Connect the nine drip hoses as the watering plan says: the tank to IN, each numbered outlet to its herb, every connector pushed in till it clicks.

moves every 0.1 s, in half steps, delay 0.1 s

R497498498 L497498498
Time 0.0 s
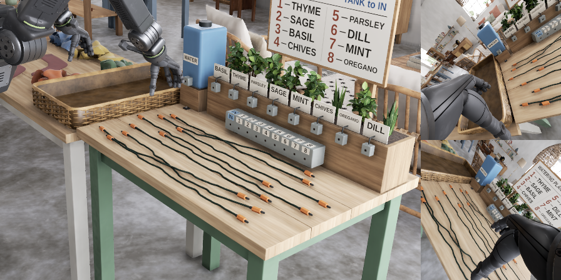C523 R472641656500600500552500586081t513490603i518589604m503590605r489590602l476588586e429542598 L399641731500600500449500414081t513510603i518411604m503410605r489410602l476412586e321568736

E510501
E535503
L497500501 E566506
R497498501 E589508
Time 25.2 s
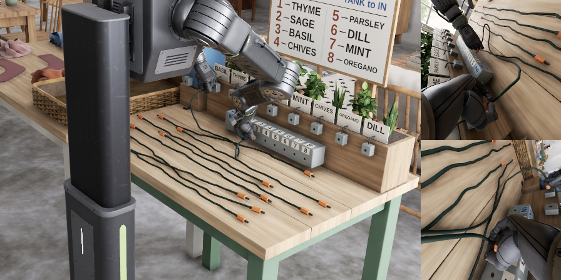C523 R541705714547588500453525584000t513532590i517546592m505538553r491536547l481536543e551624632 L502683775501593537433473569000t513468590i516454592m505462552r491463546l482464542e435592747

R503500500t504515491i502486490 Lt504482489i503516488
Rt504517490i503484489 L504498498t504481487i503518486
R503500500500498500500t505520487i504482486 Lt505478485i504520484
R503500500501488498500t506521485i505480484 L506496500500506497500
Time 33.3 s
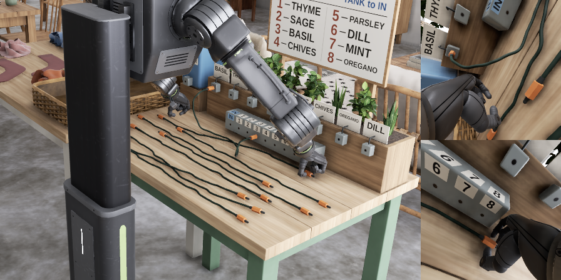C523 R585712667495600508586500551013t514522591i515558591m505536562r492534555l482533550e556635584 L477704765476591532420500440009t514476591i515445592m505464563r492467556l482468550e413613737

Rt500505500i500495500
hold
Ri500495500
Ri500495500
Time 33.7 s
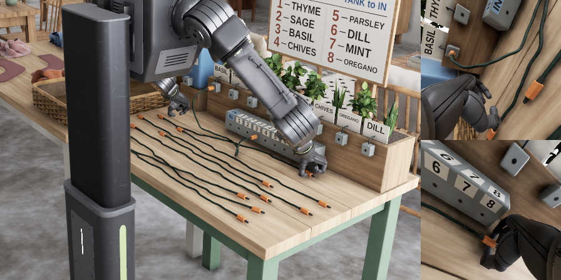C523 R585712667496600508586500551007t514525591i515554592m505536562r492534555l482533550e556635584 L477704765476591532420500440009t514476591i515445592m505464563r492467556l482468550e413613737

Rt500501500i501495500
Rt500499500i500499500
Rt501502498i501497498r500500499
Rt501507496i501493495m500500498r500500497l500500498
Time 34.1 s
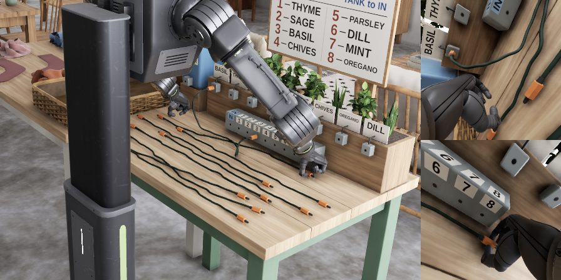C523 R585712667496600508586500551005t514526591i515550592m505536562r492534555l482533550e556635584 L477704765476591532420500440009t514476591i515445592m505464563r492467556l482468550e413613737

Rt501510495i502490494m500500497
Ri502492496l501500498
R505498491t501511496i502490496m500500497r500500498l501501498
R516498479r500500498
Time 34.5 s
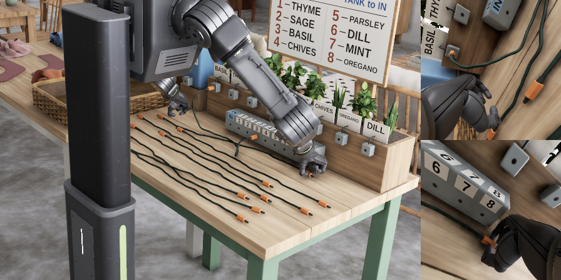C523 R585712667496600508586500551003t515527589i516549590m506536559r492534553l482533548e556635584 L477704765476591532420500440009t514476591i515445592m505464563r492467556l482468550e413613737

R529498464t501511495i501489495m500500497r500500498l500500498
R540498450i501489494r500500498l500500498e517478475
R542498449
R536498455m500500498r500501498l500500498
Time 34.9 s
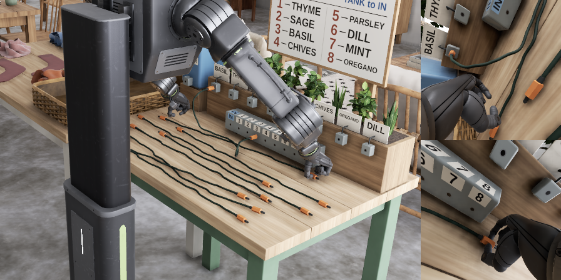C523 R590712662496600508586500551002t515528590i518549592m506536556r492534550l482534545e557633581 L477704766476592532420500440009t514476591i515445592m505464563r492467556l482468550e413613737

R525498468t500506497i499493496m500500499r500500499l500500499
Rt500500499i499500500m500500501r500500501l500500501
Rt500499500i499501500
R500500497t501498500i500502500m500500501
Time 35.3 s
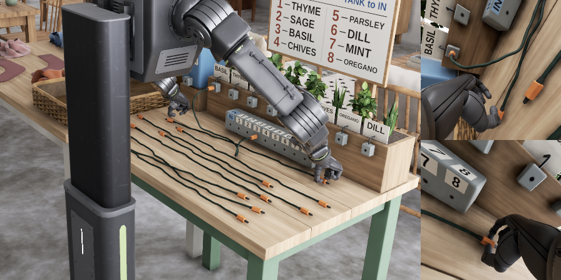C523 R595712656496600508586500551003t515527590i518548592m506536555r492534549l482534544e559630577 L477704765476591532420500440009t514476591i515445592m505464563r492467556l482468550e413613737

Rt500498500i500503500
Rt500497500i500503500
Rt499495500i499507500m500500502r500500502l500500501
Rt499497500i498506500m500500504l501499502
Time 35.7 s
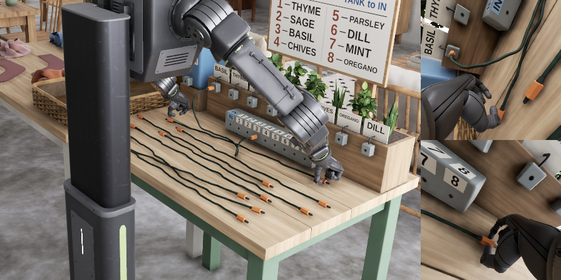C523 R595712656496600508586500551007t515524590i518552592m506536556r492534550l482534545e559630577 L477704765476591532420500440009t514476591i515445592m505464563r492467556l482468550e413613737

Rt499498500m500500505l500499503
Ri498502500r500500502l500499502
R498492499i498501500l500499502
R498482499r500500502l500500501
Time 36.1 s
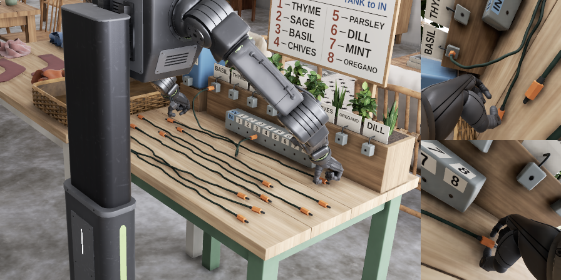C523 R595712656496600508586500551013t514521590i516558592m506536561r492534552l482533548e559630577 L477704765476591532420500440009t514476591i515445592m505464563r492467556l482468550e413613737

R498474499497498497500t500502500i499499499m500500501r500500502l500500502
R498474499490496494500t500504499i500496498m500501500l500500501
R496474502484494488500t500502500i500498500m500500501
R495472506475492483500t500501500i500498500
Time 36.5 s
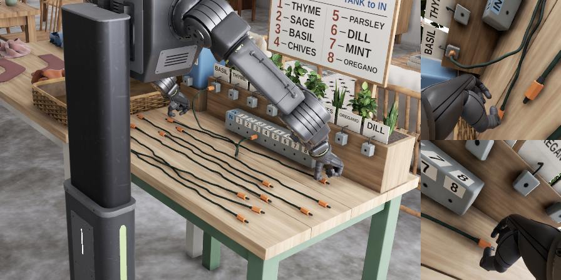C523 R595708656497600505585500552011t514523590i514557591m506536562r492534555l482533550e560629576 L477704765476591532420500440009t514476591i515445592m505464563r492467556l482468550e413613737

R491476511470490479500t501505498i501495498m500500498r500500498l501501498
R488484514466490476500t500499500i500499500m500501500r500500501l501500500
R487494515466490476500t500503499i500496499m500500499r499500500l500500499
R484498515467490477500t500499502i500502502m500500501r500500501l500500501e501508551
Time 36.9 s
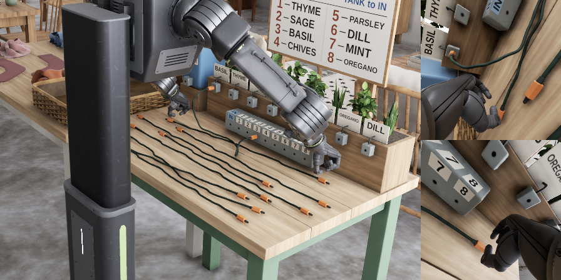C523 R594704657509599488582499557006t515526589i515553590m506537561r492534554l482533549e561628580 L477704765476591532420500440009t514476591i515445592m505464563r492467556l482468550e413613737

R485498514472490481500t500502500i500498500e501506548
R490496512476492485500t500498501i500502501
R493496508485496490500
R496498502491498495500
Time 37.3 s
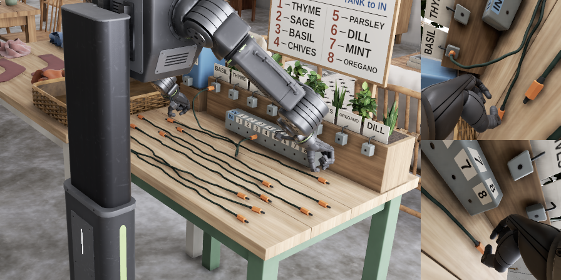C523 R593704659523593471579500562006t515526590i515553591m506536562r492534555l482533550e561630588 L477704766476591532420500440009t514476591i515445592m505464563r492467556l482468550e413613737

hold
hold
hold
R498504499500496500500t500501500i500499500 L496504499500490500500t500499500i500501500
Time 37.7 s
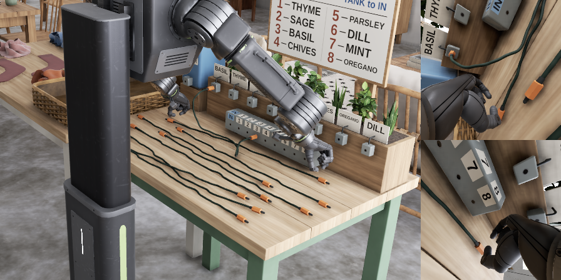C523 R592704659525591468578500562008t514524591i515554591m506537562r492534555l482533550e561630590 L477704765476591532420500440009t514476591i515445592m505464563r492467556l482468550e413613737

R496510499500494500500t500505498i500496498m500500499r500500499l500500499 L494508500500480500500t501495498i501505498m500500499r500499499
R496512499500492500500t500502499i500499499m500500501r499500500l500500501 L493510502500474500500t500499499i500501499m499500500
R496514499503492500500t501505498i501496498m500500499r500500499l500500499 L493512502502472501500t501495498i501505498m500500498r500500499l500499499
R496514499503492500500t501507497i501493497m500500497r500500497l500500498 L492514501502474501500t500501501i500499501m500500501r500500501l500500501
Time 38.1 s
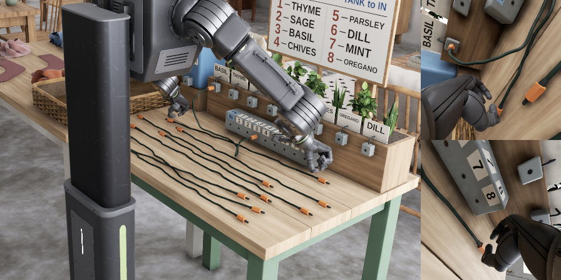C523 R592705660526591469576500565004t514527589i515552590m506536562r491534555l482533550e560631590 L476706766472592529428500431005t515473589i515448590m505464562r492466555l482468550e414614736

R496516499500494500500t501507497m500500497l501500498 L493514502502478501500t500499500i500502500m501500500r500501500l501500500
R497518497500496500500t499496502i499504502m500500502r500500502l500500501 L494516500500482500500t500502501i500498501m500500501r500500501l500500501
R498520499i499506504m500500502r500500502 L496518499500488500500i500499501
R498520499500498500500t499494503 L497518500
